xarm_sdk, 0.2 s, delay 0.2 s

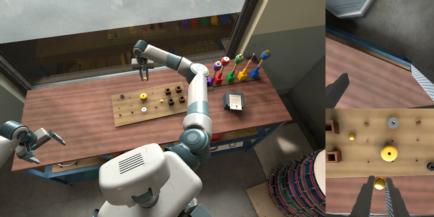R 657 -438 180, 1 0 -100, 62 78 0, 22. L 570 234 253, 0 0 -100, 0 100 0, 128. Base. Camera -17 -4 1176, 37 -32 -87, -67 -74 -1
right.set_servo_cartesian([656.6, -438.2, 180.2, 179.7, 0.3, 141.5])
right.set_gripper_position(148)
left.set_servo_cartesian([570.1, 234.0, 252.7, 180.0, -0.1, -180.0])
left.set_gripper_position(850)
base.move(0.0, 0.0, 0.0)

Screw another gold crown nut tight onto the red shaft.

right.set_servo_cartesian([591.4, -536.7, 222.7, 180.0, -0.2, 137.4])
right.set_gripper_position(0)
left.set_servo_cartesian([569.9, 233.8, 252.9, 179.9, -0.1, -180.0])
